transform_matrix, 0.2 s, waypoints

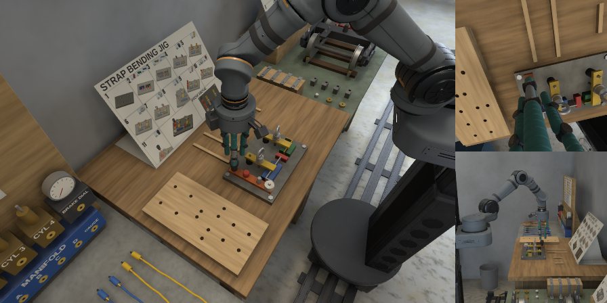R 538 275 98, 0 0 -100, 31 -95 0, 34. Base. Camera 355 756 741, 25 -58 -77, -93 -37 -2
matrix: 0.950 0.313 0.003 0.538 0.313 -0.950 0.001 0.275 0.003 0.000 -1.000 0.098; gripper: 0.034
base: 0.000 0.000 0.000

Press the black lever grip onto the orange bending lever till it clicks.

matrix: 0.949 0.314 -0.002 0.525 0.314 -0.949 -0.002 0.269 -0.003 0.001 -1.000 0.128; gripper: 0.074
